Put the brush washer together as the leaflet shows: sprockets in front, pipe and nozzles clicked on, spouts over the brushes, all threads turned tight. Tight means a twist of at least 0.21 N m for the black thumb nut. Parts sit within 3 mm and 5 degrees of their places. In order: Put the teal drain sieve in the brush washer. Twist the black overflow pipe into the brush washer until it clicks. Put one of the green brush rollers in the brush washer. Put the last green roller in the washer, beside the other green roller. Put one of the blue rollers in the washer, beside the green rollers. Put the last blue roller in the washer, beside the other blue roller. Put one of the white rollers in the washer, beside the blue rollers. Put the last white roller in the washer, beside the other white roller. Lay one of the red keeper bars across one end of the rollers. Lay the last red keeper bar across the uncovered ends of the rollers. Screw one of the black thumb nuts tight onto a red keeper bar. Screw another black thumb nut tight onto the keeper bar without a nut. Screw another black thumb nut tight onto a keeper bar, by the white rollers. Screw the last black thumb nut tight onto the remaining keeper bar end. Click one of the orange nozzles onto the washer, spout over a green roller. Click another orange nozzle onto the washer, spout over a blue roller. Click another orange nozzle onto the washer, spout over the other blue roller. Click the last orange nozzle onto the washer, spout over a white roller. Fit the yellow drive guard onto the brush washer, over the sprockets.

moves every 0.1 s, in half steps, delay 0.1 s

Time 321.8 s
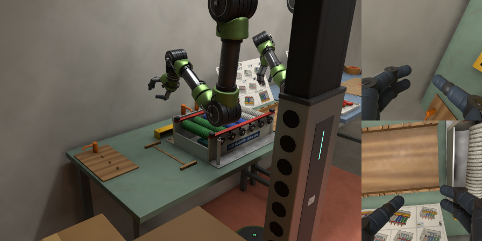C523 R613623680500600500424500434053t500465645i512535647m488535647e624609598 L462621617434555551545584468031t500525645i512476647m488476646e537609531

L349546416422514527500
L349548416419516515500
L349548416419520499500
L352548419419522486500
L358546422424524473500
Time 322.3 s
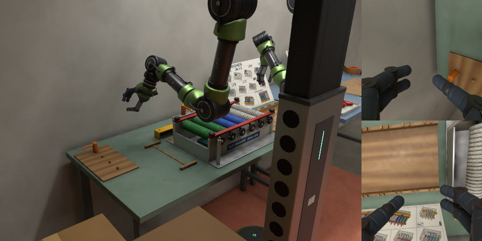C523 R613623680500600500424500434053t500465645i512535647m488535647e624609598 L432630601430566528527560425031t500525645i512476647m488476646e523606542

L368542428430524465500
L384536436442522457500
L402528446452520455500
L425518458464516458500
L444512469471512461500
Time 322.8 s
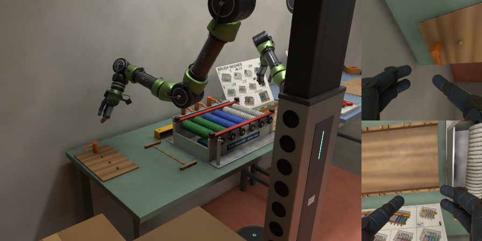C523 R612623680500600500424500434053t500465645i512535647m488535647e625609597 L408639587454588505523517404031t500525645i512476647m488476646e499594554

L460506478480508467500
L471502483485506474500
L483498488492504483500
hold
hold
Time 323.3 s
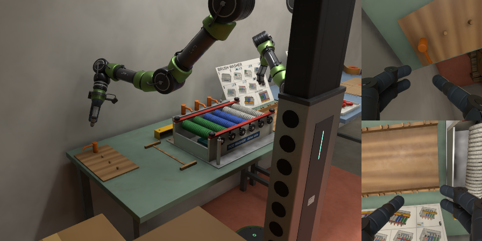C523 R612623680500600500424500434053t500465645i512535647m488535647e625609597 L401641583472596496519501402031t500525645i512476647m488476646e487585558

hold
hold
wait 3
L504498502
hold
hold
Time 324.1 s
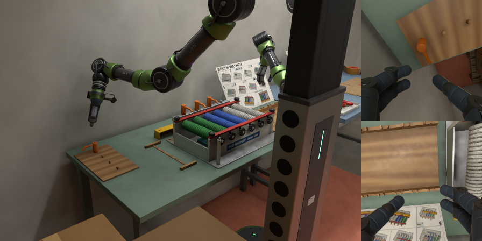C523 R612623680500600500424500434053t500465645i512535647m488535647e625609597 L401641583473596495519501402031t500525645i512476647m488476646e487585558

hold
hold
R501504498 L501504498
R501518498e498518504 L502516496e497514503
R503536499e498536504 L502534496e497532503
R503554499e499552502 L503552499e497548503
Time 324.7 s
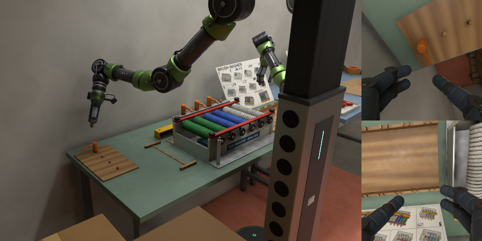C523 R612625680500600500424500434053t500465645i512535647m488535647e625611597 L401643583473596495519501402031t500525645i512476647m488476646e487586558

R503564499e500556500 L503562499e497552503
R500564500e500556500 L502562501e497552503
R501558498e499556502 L503558499e497552503
R501546498e497556507 L503546499e497552503
R503528499e496544509 Le497542503
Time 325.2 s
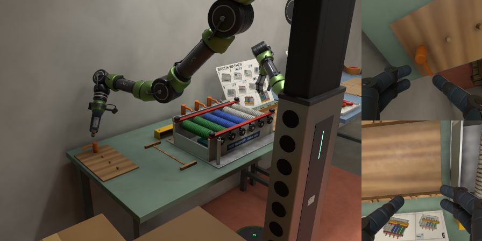C523 R612637680500600500424500434053t500465645i512535647m488535647e625622597 L401655583473596495519501402031t500525645i512476647m488476646e487598558

R503514499
L501502498
hold
hold
hold
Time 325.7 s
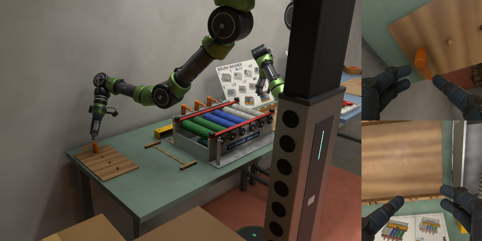C523 R612639680500600500424500434053t500465645i512535647m488535647e625625597 L401657583473596495519501402031t500525645i512476647m488476646e487601558

L503514499
L504530502498500499500
L504546502
L503552503
L502550501
L502544501
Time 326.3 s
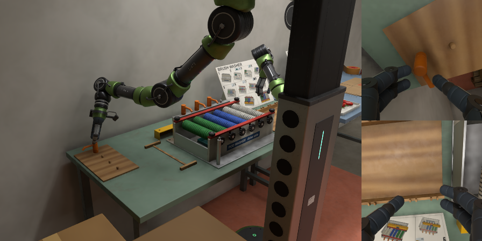C523 R612639680500600500424500434053t500465645i512535647m488535647e625625597 L401664584473596494519500402031t500525645i512476647m488476646e486600559

L503536499
L503526499
L503516499
hold
hold
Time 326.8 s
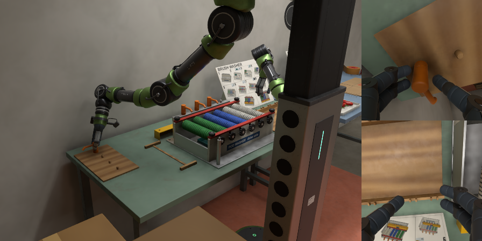C523 R612639680500600500424500434053t500465645i512535647m488535647e625625597 L401671584473596495519500402031t500525645i512476647m488476646e485599560

Lt500497500i500504500m500504500
Lt500489500i500512500m500512500
Lt500489500
Lt500493498i500506498m500505498
Lt500484493i500512495m500513495
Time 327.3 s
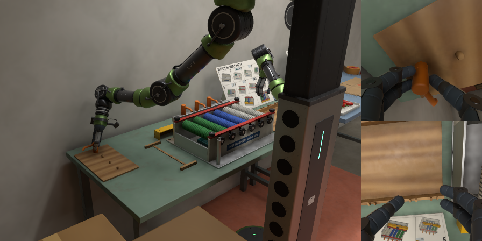C523 R612639680500600500424500434053t500465645i512535647m488535647e625625597 L401671584473596495519500402016t500517646i512484647m488483647e485599560

Lt500474485i500519490m500521490
Lt500476488i500518492m500520492
Lt500482492i500515494m500517493
Li500516494m500518493
hold
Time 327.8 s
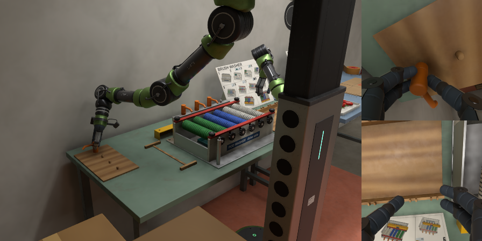C523 R612639680500600500424500434053t500465645i512535647m488535647e625625597 L401671584473596495519500402013t500515644i512485646m488483646e485599560

hold
L507480503501498503500
L515464511504496506500
L535454535512490518500
L557452564523486532500
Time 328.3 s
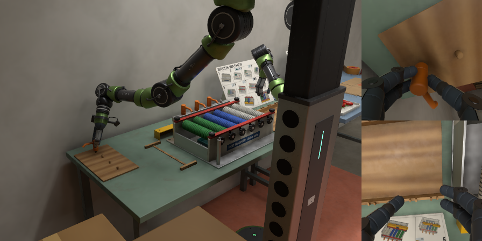C523 R612639680500600500424500434053t500465645i512535647m488535647e625625597 L402667586470595496521503402013t500515644i512485646m488484646e488602559

L577450593535478544500
L586446612546474549500t500480490i500518492m500520491
L592444624555472544500t500477488i500520491m500522490
L595442627563472536500t500474487i500522490m500525489
L596442628566474525500
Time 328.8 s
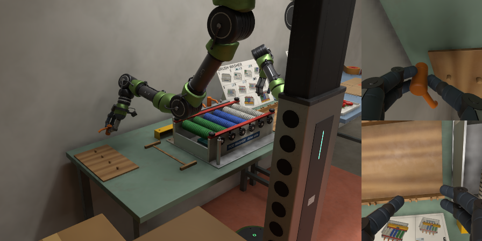C523 R613639680500600500424500434053t500465645i512535647m488535647e625625597 L418656608442580515531539413013t500514643i512485646m488484646e508614556

L600440625568474515500t500475487
L604440620568476504500
L609440618568480495500
L615440612566482485500
R501498498 L621442608561484477500
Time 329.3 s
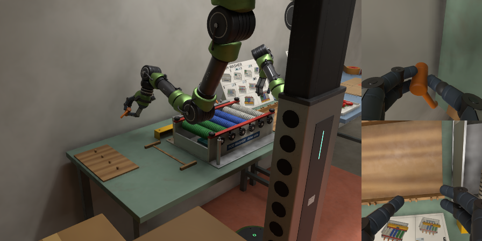C523 R613639680500600500424500434053t500465645i512535647m488535647e625625597 L438644633434565538541573446013t500515643i512485646m488484646e518618555

L626442600557484466500
L632444593553486460500
L637446585547488453500
L641448578541488448500
L647450569533488445500
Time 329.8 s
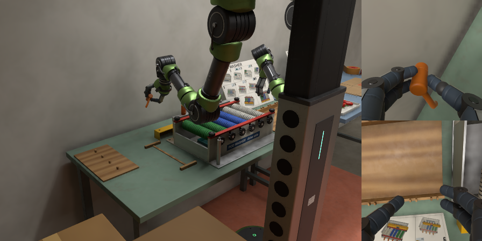C523 R613639680500600500424500434053t500465645i512535647m488535647e624625598 L465633653446564554565573479013t500515643i512485646m488484646e523618557

L652452563528488442500
L657456556520488439500
L659458551512488438500
L660462544499486434500
L662466539485486434500
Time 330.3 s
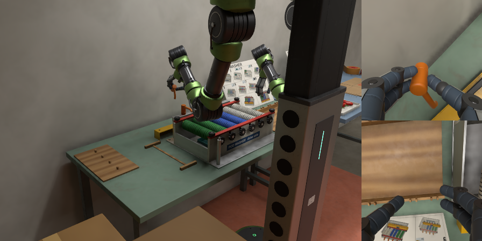C523 R613639680500600500424500434053t500465645i512535647m488535647e625625598 L496625664468575559590542495013t500515643i512485646m488484646e526617562

L664472535472484435500
L665480532461480439500
L663488528447478446500
L657496526437478455500
L641506523432478466500
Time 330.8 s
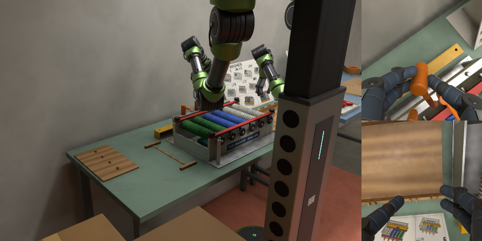C523 R613639681500600500424500434053t500465645i512535647m488535647e625625598 L529622671496595532600503503013t500515643i512485646m488484646e530609577

L622514521430480476500
L595522518434482486500
L574528515440486493500
L553532513448488499500
L541536512456490500500
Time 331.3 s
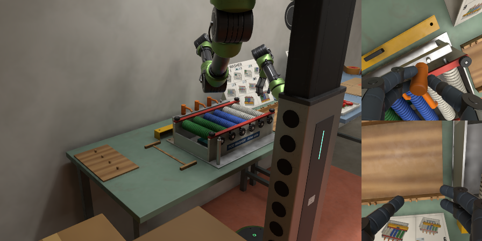C523 R613639681500600500424500434053t500465645i512535647m488535647e625625597 L549627674505599488599497516013t500515643i512485646m488484646e535595595

L527536508469492501500
L516534503480496500500t500476488m500525488
L507524499491498500500
Lt500480491i500518492m500521490
Lt500484494i500515494m500519492
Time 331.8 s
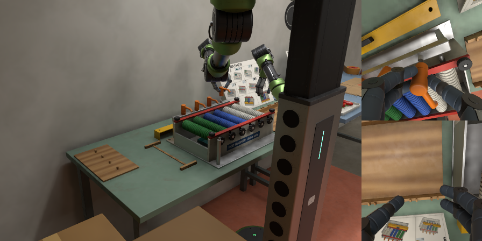C523 R613639681500600500424500434053t500465645i512535647m488535647e625625597 L553633675505596473598500519013t500515644i512485646m488484646e537588601

hold
Lt500483493
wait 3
L498498495
hold
L498498495
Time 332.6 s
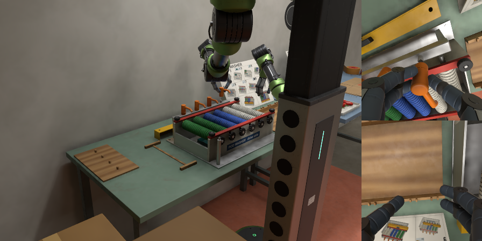C523 R613639681500600500424500434053t500465645i512535647m488535647e625625597 L553634675505596473598500519013t500516644i512486646m488484646e537588601

hold
hold
L500508496501502503500
L500520496502502505500
L501528494504502506500
L500532496504502506500
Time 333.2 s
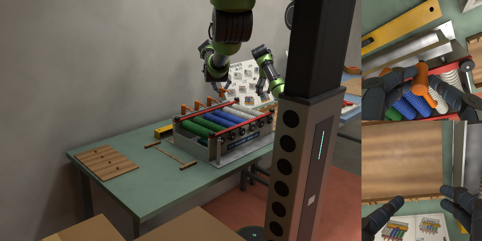C523 R613639681500600500424500434053t500465645i512535647m488535647e625625597 L552635675504596473598501519013t500516644i512486646m488484646e537589600

L500532496
L499532497
L500530496
L499528497t500481491i500516493m500519491
L500522496t500478490i500518492m500521490
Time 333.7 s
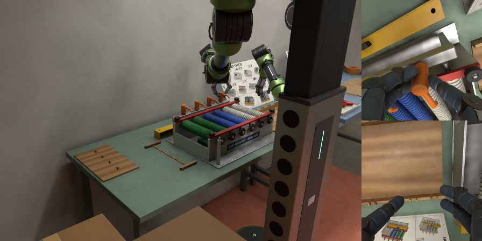C523 R613639680500600500424500434053t500465645i512535647m488535647e625625597 L553641675502597475598503518013t500516644i512486646m488484646e538590599

Lt500476488i500520491m500523489
Lt500474487i500521490m500524489
hold
Lt500475487
hold
L498506495
L498498495
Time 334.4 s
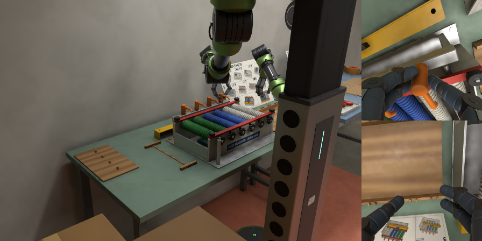C523 R613639680500600500424500434053t500465645i512535647m488535647e625625598 L553642675501597475598503518013t500515644i512486646m488485645e538590599

L498494495
L498492495
hold
L500492496t500478490i500519492m500522490
Lt500475487i500521490m500524488
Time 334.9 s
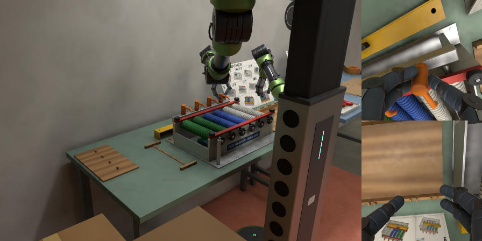C523 R613639681500600500424500434053t500465645i512535647m488535647e625625598 L553642675501597475598503518013t500515644i512486646m488484646e538590599

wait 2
L499496497t500487495i500511496m500513495
Lt500501500i500501500m500501500
L500498496t500502500i500499500m500499500
L500498496t500502500i500497500m500497500
Lt500503500i500496500m500496500
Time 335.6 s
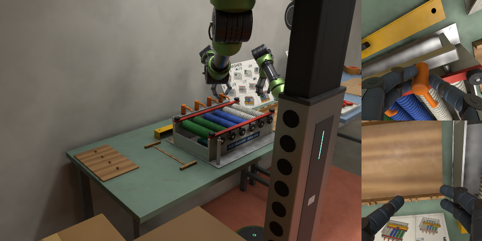C523 R613639680500600500424500434053t500465645i512535647m488535647e625625597 L552642675502597475598503518018t500518644i512484646m488483646e538590599

Lt500505500i500493500m500494500
Lt500506501i500493500
L499494497t500503501i500496500m500498500
L499476497m500499500
L499452497500498500500
